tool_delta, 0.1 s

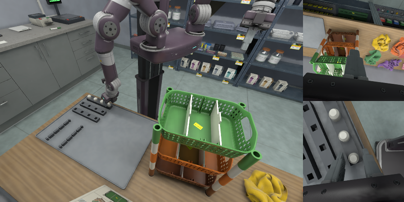R -257 627 648, -34 90 28, 64 0 77, 41. L 394 200 561, -17 93 -32, 90 0 -45, 0. Base. Camera 680, 3 68 73, 100 -5 0

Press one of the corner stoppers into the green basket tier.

R495499509500500500500 L500500500 B500500500
